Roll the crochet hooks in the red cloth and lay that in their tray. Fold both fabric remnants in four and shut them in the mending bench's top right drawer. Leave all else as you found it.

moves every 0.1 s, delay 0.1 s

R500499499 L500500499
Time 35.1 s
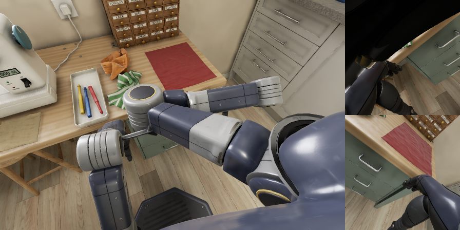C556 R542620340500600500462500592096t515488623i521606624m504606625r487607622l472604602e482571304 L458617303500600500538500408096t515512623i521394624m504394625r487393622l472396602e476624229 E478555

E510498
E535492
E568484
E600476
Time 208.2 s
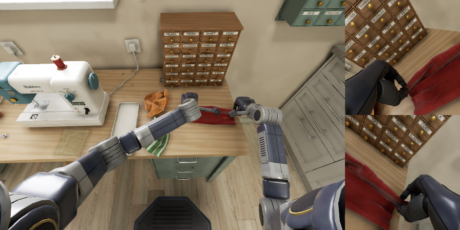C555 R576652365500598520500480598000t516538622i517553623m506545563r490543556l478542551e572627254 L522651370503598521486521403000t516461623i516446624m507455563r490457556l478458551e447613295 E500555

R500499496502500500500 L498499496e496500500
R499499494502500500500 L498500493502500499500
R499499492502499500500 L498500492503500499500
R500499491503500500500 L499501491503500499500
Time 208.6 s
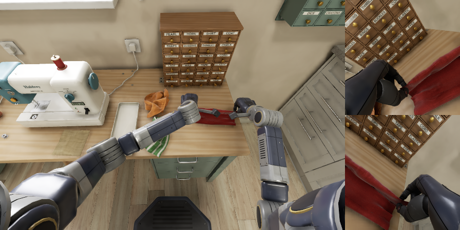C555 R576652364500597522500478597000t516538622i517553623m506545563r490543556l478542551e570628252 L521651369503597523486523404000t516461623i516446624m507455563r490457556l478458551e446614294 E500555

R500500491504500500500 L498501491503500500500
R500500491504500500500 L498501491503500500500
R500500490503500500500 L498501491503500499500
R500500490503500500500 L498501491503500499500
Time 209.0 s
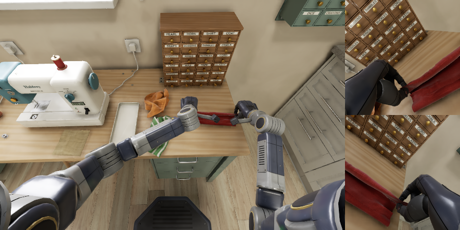C555 R576652360500596528500472596000t516538622i517553623m506545563r490543556l478542551e564629248 L521652365504596527486527405000t516461623i516446624m507455563r490457556l478458551e445616291 E500555

R500500491504500500500 L498502491504500499500
R499501491504500500500 L499502491504500500500
R499502491503500500500 L499503491503500500500
R500503491503500500500 L499503491503500499500
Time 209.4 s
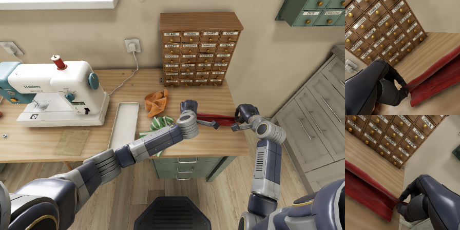C555 R576653357500594533500467594000t516538622i517553623m506545563r490543556l478542551e556631244 L521653362505595532486533406000t516461623i516446624m507455563r490457556l478458551e443619287 E500555

R500503492503500500500 L499503492504500499500
R500504492504500500500 L499504492504500500500
R500504492504500500500 L499504492503500500500
R500504492503500500500 L499504492503500499500
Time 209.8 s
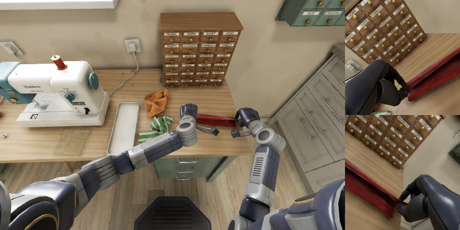C555 R576655354500593538500462593000t516538622i517553623m506545563r490543556l478542551e548631242 L520655359505593537487537408000t516461623i516446624m507455563r490457556l478458551e442621283 E500555

R500504493502500500500 L499504493503500499500
R500504495502500500500 L499503495
R499503497 L500502497501500500500
hold
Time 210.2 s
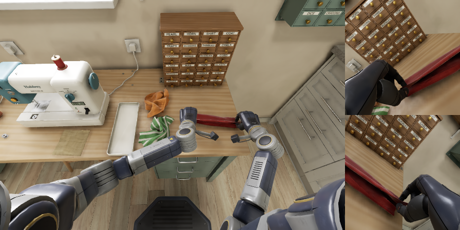C555 R576656352499591541500459591000t516538622i517553623m506545563r490543556l478542551e542630241 L520656357506591540487540409000t516461623i516446624m507455563r490457556l478458551e441623280 E500555

hold
R500499498
hold
hold
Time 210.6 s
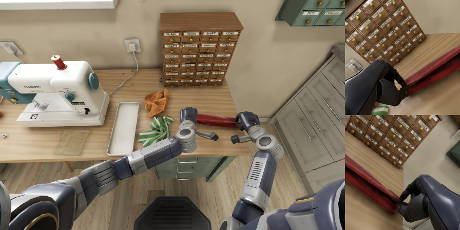C555 R576657351500591541500459591000t516538622i517553623m506545563r490543556l478542551e541630241 L521657357506591540487541410000t516461623i516446624m507455563r490457556l478458551e441623279 E500555

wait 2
R499500499501500500500 L499500498501500500500
R499500497 L499500497
R499501495501501500500 L499501496501500500500
R499501495502501499500e488498501 L499501496502500500500
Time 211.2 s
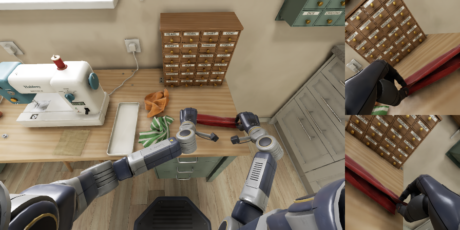C555 R576657351499591541500459591000t516538622i517553623m506545563r490543556l478542551e540630241 L520657356506591541487541410000t516461623i516446624m507455563r490457556l478458551e441623279 E500555

R500501495502501499500e487498501 L500502495502500499500
R500502494502501500500 L500502495502500499500
R499503494502501500500 L500503495502500500500
R500503494502501500500 L499503495502500500500
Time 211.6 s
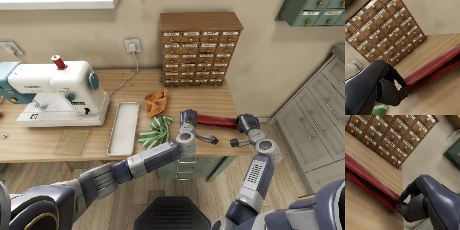C555 R576658349501590544501456590000t516538622i517553623m506545563r490543556l478542551e534629241 L521658355507590543487544411000t516461623i516446624m507455563r490457556l478458551e441624277 E500555

R499503495502501500500 L499503495502499500500
R499503495502501500500 L500503496503499500500
R499504495502501500500 L500504496503500500500e499500500
R499504495502501500500 L500505496
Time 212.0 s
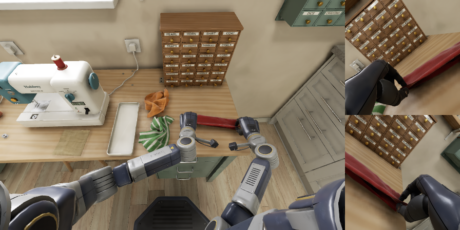C555 R576659347501588547503453588000t516538622i517553623m506545563r490543556l478542551e530628240 L521659353506588546488547412000t516461623i516446624m507455563r490457556l478458551e441625275 E500555

R499504496502500499500 L499504498502500500500
R499504497502500499500 L500504498502500499500
R500503498502500500500 L500503498502500499500
R500502498 L500502498
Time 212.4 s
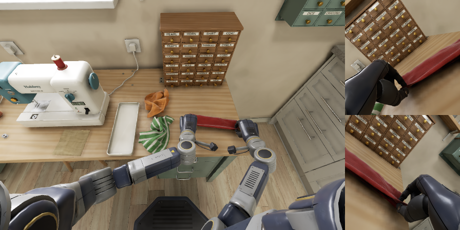C555 R576661346502587549503451587000t516538622i517553623m506545563r490543556l478542551e527627240 L521661353507587549488549414000t516461623i516446624m507455563r490457556l478458551e441625274 E500555

hold
hold
R499499499
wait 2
R500499498 L500499498
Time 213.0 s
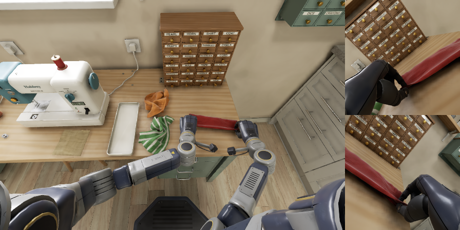C555 R576662346502587550503450587000t516538622i517553623m506545563r490543556l478542551e527627240 L521662352507587550488550414000t516461623i516446624m507455563r490457556l478458551e441625274 E500555

R500499497t501510497i501490497 Lt501491497i502509497m500500501r500501501l501501501
R500498497t500506498i500495498m500500502r500499502l500499501 L500498497t500500499i500500499m500500502r500502505l501502504
R499498497t500498501i499504501m500499503r500499504l501498505 L499498497t500507501i499493501m500501506r500501506l500501505
R499498497t500488502i499515502m500499509r500497507 L499498497t499513501i498486501m499501510r500502508l501502507
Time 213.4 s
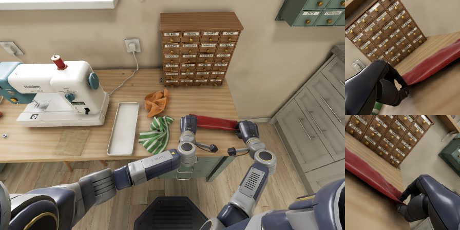C555 R576662345502587550503450587000t515538623i517553624m506545564r490542557l478541552e526627240 L521662352507586550488550414000t516461623i517446624m507455565r490458559l479460553e441626274 E500555

R500498497t500486502i498516502m500499505r500498507l501499506 L500498497t499513502l500501505
Rt500489501i499511501m500500503l500499504 Lt499508501i499493501
Rt500496500m500500502 Lt500502500r500500502l500500501
Rr500500502l500500502
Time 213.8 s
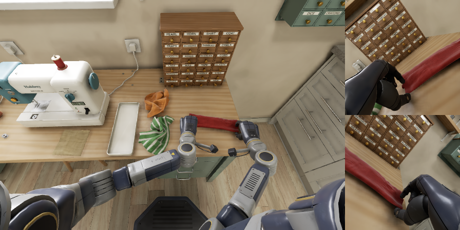C555 R576661344502587550503450587015t515526624i515568626m506544570r490540565l479539559e526627240 L521661351507586550488550414015t515474624i515432626m506456574r490460566l478461559e440626273 E500555

R499500499m500500502
Rt500498500m500500502
Rm500500502
Rm500500502
hold
Rt500497501
R500499497 L499500498
R501499495 L499499496t500501501
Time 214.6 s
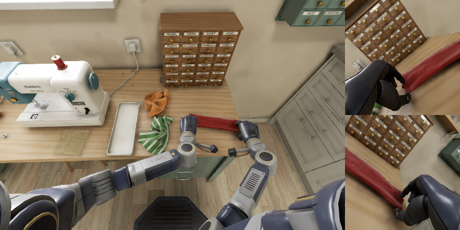C555 R576661344502587550503450587015t515526624i515569626m506544574r490540566l479539560e526626240 L521661351507586550488550414014t515473624i515432626m506456574r490460566l479461559e440626273 E500555

R502499493 L499498495
R502498492499500500500t500496501 L499498494499500500500t500501500i500499500
R501496492 L498497493
R501495492499500500500t500497500 L497495492499500501500t500501500
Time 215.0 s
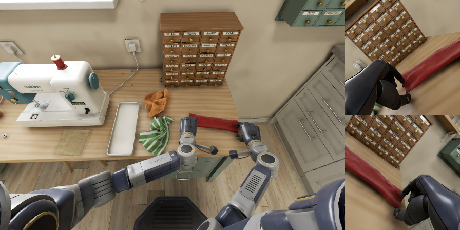C555 R577661342502587549503451587017t515525625i515569626m506544574r490540566l479539560e524626239 L521661349507587549488550414015t515474625i515432626m506456574r490460566l479461559e440626272 E500555

R500494494498500500500t500501499 L496493493498500501500i500499500
R500493496498500500500t500500499i500502500 L495493494498500500500t500502500i500498500
R499492498496500500500 L494492495496501501500
R498490500493500501500t500497500i500504500 L495491495493502501500t501503500i500497500
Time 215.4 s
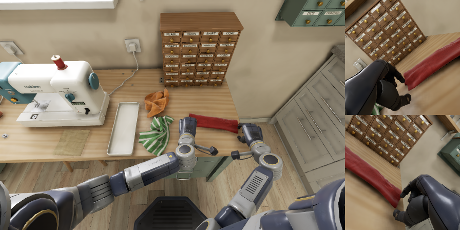C555 R577659340502588547503453588018t515523624i515569626m506544574r490540566l479539560e523626239 L519659347506588547488547413017t515475625i515431626m506456574r490460566l479461559e439627269 E500555

R498488502491501501500t500497500i500504500 L493488496491502502500
R497485503490501500500t500497500i500504500 L491486497490502502500t500503500i499498500
R495483504489501500500t500496500i500504500 L490483498489502502500i500499500
R494481505489502501500 L489481498489503502500t500502500i500498500
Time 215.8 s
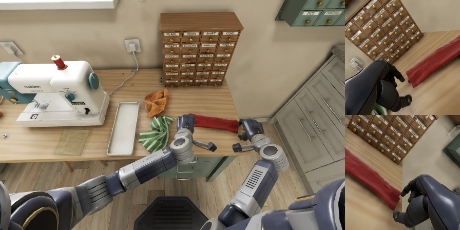C555 R576654340501593536504464593024t515520624i515574626m506544574r490540566l479539560e528627240 L516654345505593535484536408021t515478625i515428626m506456574r490460566l479461559e438627269 E500555

R494481506491502501500t500496500i500503500 L489481497491503502500
R494483505492501501500t500497500i500503500 L490483498492502501500t500501500
R495487504494501500500t500497500 L492487498494501501500t500501500
R496491503496501500500 L494491499496501501500
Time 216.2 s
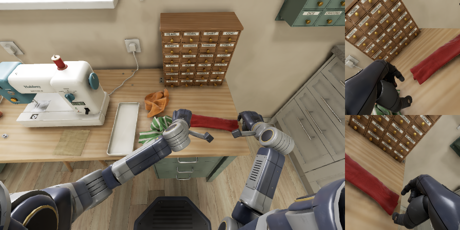C555 R574646342501598522506478597030t515516624i515578626m506544574r490540566l479539560e542630241 L512647343504598521480522404024t515480624i515426626m506456574r490460566l479461559e437626273 E500555

L497495499e497496508
R499498500 L498498500499500500500e498497506
L499499499
hold
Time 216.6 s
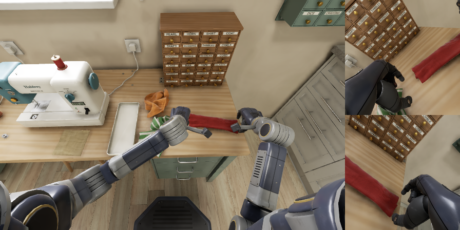C555 R573644343501598518507482598032t515514624i515579626m506544574r490540566l479539560e549631242 L510644343504598517479518404024t515480624i515426626m506456574r490460566l479461559e435624275 E500555

R499499499500499500500t500501500i499499500
R499499500499498500500 L502500501500501500500
R499499502498497500500i500499500 L504500504499502500500t500499500i500502500
R498500504498496500500t501506499i501495499m500500499r500500499l500500499 L507500506498503501500t500498500i500501500
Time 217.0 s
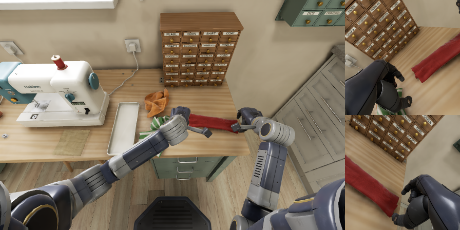C555 R572644343501598517506483598031t515515624i515578626m506544574r490540566l479539560e550631242 L510644343504598517478517404024t515480624i515426626m506456574r490460566l479461559e436624276 E500555

R497501506498494500500t500503500i500496500m499500500r499500500e526498505 L510500508498504501500t500497500i500503500
R496501507497492500500t500503500i500497500m499500500 L512501509497505501500t500495499i500506499r500500499
R497502507496492499500t500507499i501492499m500500498r500501498l500500498 L512501510496506501500t500497500i500504500
R495502507496491499500t500504500i500496500m501500500r500501500l501500500 L512502511496507501500t500497499i500504499
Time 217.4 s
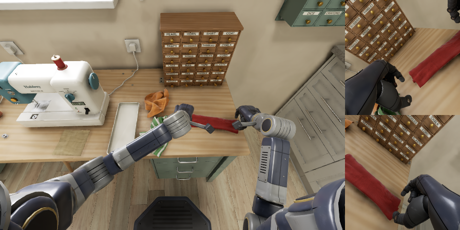C555 R572645346500599513497487599026t515518624i515575625m506544574r490540566l478539559e561630244 L515645347503599513473513405020t515477624i516429626m506456574r490460566l479461559e437621283 E500555

R495502507496491500500t500503500i500496500 L512503510497507501500t500492498i500508498m500500498r500500498l500500498
R496503507496491500500m500500502r500500501 L511504509497506501500t499500500i500501500m500500501r500500501l501500500
R496504506496491500500l500500501 L511504509497506501500t500497500i500504500m500500499r500500499l500500499
R495504505496491500500t500506499i500493499m500500499r500500499l500500499 L511504509496506501500t500502501i499499501m500500501r500500501l500500501
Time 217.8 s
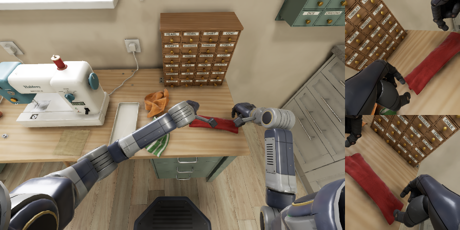C555 R570646349500600507484493598019t515523624i515570625m507543574r490541566l479539559e572627249 L520646351502600507463507407011t515472623i516436624m506457573r490460565l479461558e440617290 E500555

R495504505497492499500t500503500i500496500m499500500r500499500l500500501 L510504508496506501500t501499500i500501500
R495505506497492499500t500503500i500497500m500500501 L509505507497506501500t501493499i501507498m500500499r500500499l500500499
R494506505498493500500t500506501i500498501m500500501r500500501l500500501 L509506507498506500500t500497500i500504500m500500501r500500501l500500501
R495508504499495500500t500507501i500497501 L509508506499505500500t500498501
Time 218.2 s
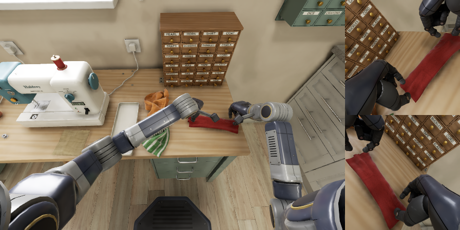C555 R568649351500600501471499596013t515526624i516565625m506543574r490540566l479539560e579624254 L524649355500600501455501411010t515471624i516437625m506457573r490460565l479461559e443613295 E500555

R495510503500496500500i500496500 L508510505500504500500t499499501i499500501
R495511502500496500500t499504500i500493500 L506510504501503500500t499498501i500503501
R495510502500497500500t500502499i500496499 L505510503500502499500t500496500i501504500
R496508501500498500500t500508497i501491497m500500498r500500498l500500498 L503508502500502499500t500495500
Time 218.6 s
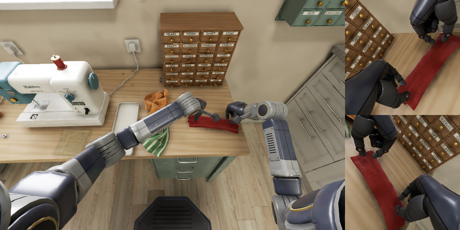C555 R566653353500600500464500593004t515533625i516561626m506543574r490540566l479539560e580624256 L528653358500600500449500414005t515468624i515440626m506457574r490460566l478461560e446611297 E500555

R497505501t500501499i500497499m500501500r500500499l500500499 L502505501t500496499i500504499r500500499l501500499
R498502500t500506498i501493498m500500499r500500499 L501502500t501492497i501509497m500500498r500500498l501500498
Rt501510497i502490497m500500497r500500497l501500497 Lt500498500i500501500m500499500r499500500l501500500
Rt501513496i502487495 Lt501494498i501505498m500500499r500500499l500500499
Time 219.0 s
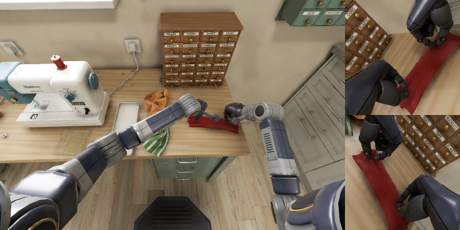C555 R565656354500600499463500593000t515538623i516554624m506544574r490540565l478539559e580624256 L530656358501600500447500415000t515462623i516446624m506457574r490460565l479461559e447611297 E500555

Rt501508498i501493497m500500497r500500497 Lt501489496i502509496m500500497r500500497l500500498
Rt500497502i499505502m500500503r500500503l500500503 Lt500501500i500499500m500500501r500500501l500500501
Rt500497501i499503501m500500503r500500503l500500503 Lt500501501i500499501m500500499r500500499l500499500
Rt500496501i499505502m500500503r500500503l500500503 Lm500500498r500499499l500499499
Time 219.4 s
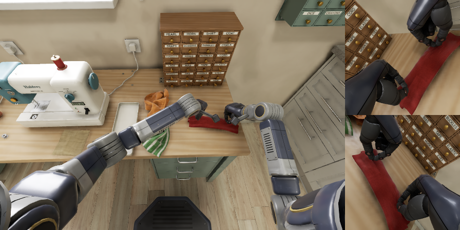C555 R565656354500600500463500593000t515540623i517552624m506544571r490540563l479539557e580624256 L530656359501600500447501415000t516459623i517448624m506456572r490460564l479461558e447611297 E500555

Rt500498501 Lt500497499i500503499
Ri500502501 L499500499t499502501i499497501m500500503r500500502l500500501
Lm500501503r500500502l500501502
R499500499500499500500 L499501499m500500502
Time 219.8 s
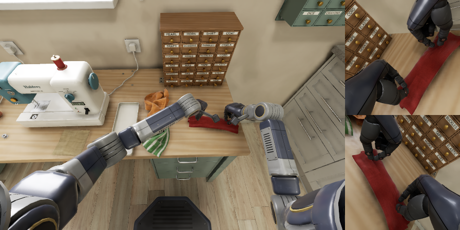C555 R565656354500600500463500593000t515537624i516557626m506543574r490540566l479539560e580624256 L530656359501600500447501415000t515460623i517447625m506456571r490459564l479460557e447611297 E500555

R499501499 L499501499t500501500m500500501r500500501
R500501499
R499501499 L499500499
R499501499 L499501499
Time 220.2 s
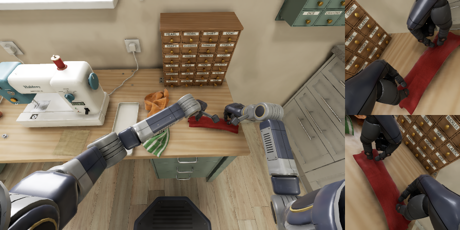C555 R565656354500600499462500593000t515537624i516557626m506543574r490540566l479539560e580624256 L530657359501600500447500415000t515462624i516444626m506457574r490459566l478461559e447611297 E500555

hold
R499500499 L499500499500501500500
R499500499 L499500499
R500501499 L499500500
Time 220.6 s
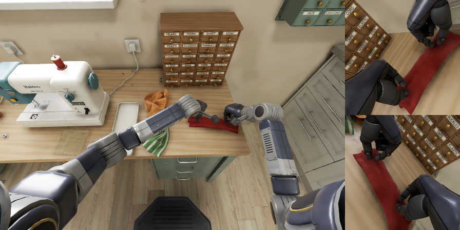C555 R565657354500600499462500593000t515537624i516557626m506543574r490540566l479539560e580624256 L530657358500600500447500415000t515463624i516444626m506457574r490460566l478461559e447611297 E500555

L500500499
R499500499 L500500499
R499500499 L499501499
R499501499
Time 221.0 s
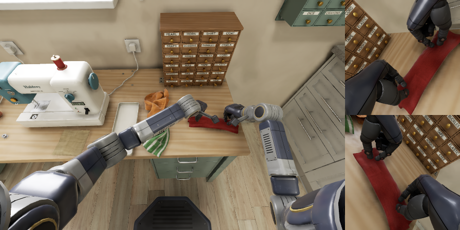C555 R565658354500600499462500593000t515537624i516557626m506543574r490540566l479539560e579624256 L530658359500600500447500415000t515463624i516444626m506457574r490459566l478461559e447611297 E500555

R499501499 L499501499
R499501499
hold
hold
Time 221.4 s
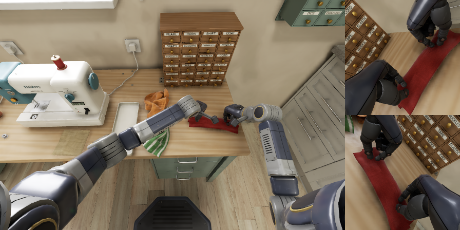C555 R565658354500600499462500593000t515537624i516557626m506543574r490540566l479539560e579624256 L530658359500600500447500415000t515463624i516444626m506457574r490460566l478461559e447611297 E500555

hold
L499500499
R499500499 L499501499
R499501499 L499502499
R499502499 L499502499
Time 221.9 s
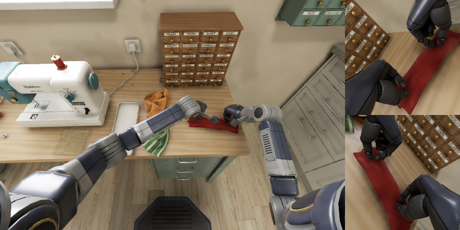C555 R565659354500600499462500593000t515537624i516557626m506543574r490540566l479539560e579624256 L530659358500600500447500415000t515463624i516444626m506457574r490460566l478461559e447611297 E500555

hold
hold
R499499498 L499500498
R499499497 L499500497
R499500496 L499499496
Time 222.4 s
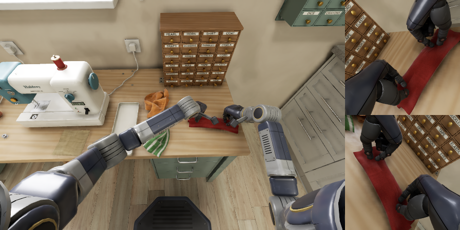C555 R565659354500600499462500593000t515537624i516557626m506543574r490540566l479539560e579624255 L530659358500600500447500415000t515463624i516443626m506457574r490460566l478461559e447612296 E500555

R499500495 L498499495
R499499495 L498499495
R498499495 L499500494
R498499494 L499500494
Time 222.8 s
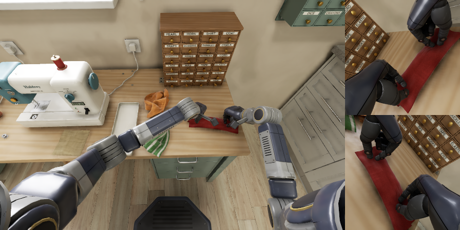C555 R565659352500600499462500593000t515537624i516557626m506543574r490540566l479539560e577625254 L529659357500600500447500415000t515463624i516443626m506457574r490460566l478461559e446612296 E500555

R499499493 L499499493
R499499493 L499499494
R498499494 L498499494
R498500495 L498499495
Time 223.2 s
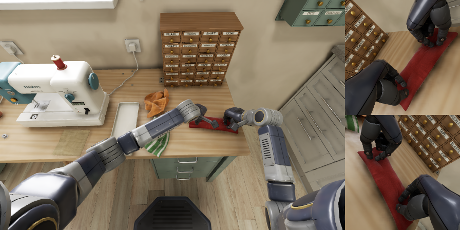C555 R565659350500600500462500593000t515537624i516557626m506543574r490540566l479539560e575626252 L529659354500600500447500415000t515463624i516443626m506457574r490460566l478461559e446613294 E500555

R499500496 L499500496
L499500498
hold
hold
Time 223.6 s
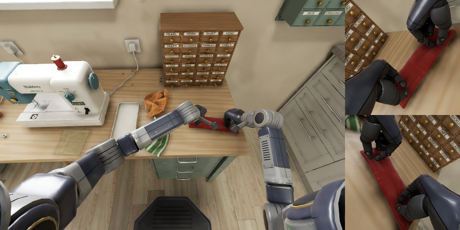C555 R564660348500600499462500593000t515537624i516557626m506543574r490540566l479539560e574627251 L529660353500600500447500415000t515463624i516443626m506457574r490459566l478461559e445614293 E500555

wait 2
R499499498 L499499499
L499499498
R499500497 L499500497
R499500496 L499500496
R499500495 L499500496
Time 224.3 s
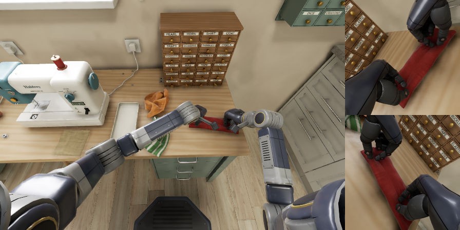C555 R564660348500600499462500592000t515537624i516557626m506543574r490540566l479539560e573627250 L529660353500600500447500415000t515463624i516443626m506457574r490459566l478461559e445614293 E500555

R499500495 L499501496
R498501495 L499501496
R499501495 L499501496
R499501495 L499501496
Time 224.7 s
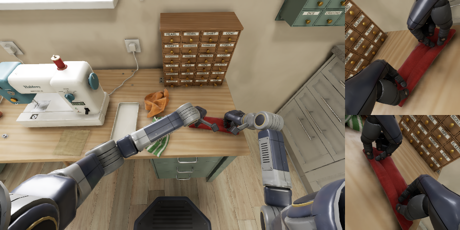C555 R564660346500600500462500593000t515537624i516557626m506543574r490540566l479539560e571628249 L529660351500600500447500415000t515463624i516443626m506457574r490459566l478461559e445615292 E500555

R499501495 L499501495
R498501496 L499502495
R498502496 L499502496
R499502495 L499502497
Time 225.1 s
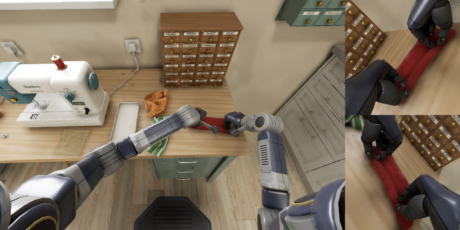C555 R564661345500600500462500593000t515537624i516557626m506543574r490540566l479539560e569628248 L529661350500600500447500415000t515463624i516443626m506457574r490459566l478461559e444616291 E500555

R499502495 L499502496
R499502496 L499502495
R499502496 L498501495
R499501495 L498501496
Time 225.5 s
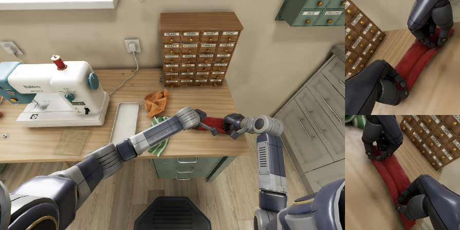C555 R564662343500600500462500593000t515537624i516557626m506543574r490540566l479539560e566629246 L529662348500600500447500415000t515463624i516443626m506457574r490459566l478461559e444617290 E500555

R499501495 L499501496
R499501496 L499501496
R499501497 L499501496
R499500497 L499501497
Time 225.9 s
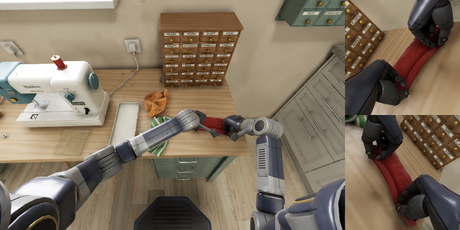C555 R564663342500600499462500593000t515537624i516557626m506543574r490540566l479539560e564630245 L528663347501600500447500415000t515463624i516443626m506457574r490459566l478461559e444618289 E500555

L499500497
hold
hold
hold
